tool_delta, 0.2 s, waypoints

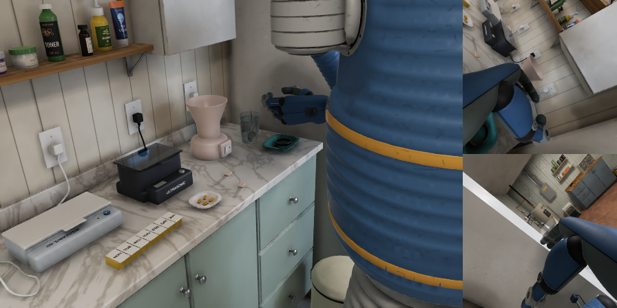R 391 120 1307, -51 14 85, 85 0 52, 154, tips 26 -17 196, 37 167 199, 7 168 200, -22 168 194. L 143 428 1502, -44 -5 90, 89 -13 43, 22, tips 29 -41 176, 31 -108 178, 11 -70 119, -18 -65 106. Camera 624, -2 40 91, 100 5 0

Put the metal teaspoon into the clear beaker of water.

R500500500500500500500 L502515490499501500499t500500501i500500500m500500500r500500500
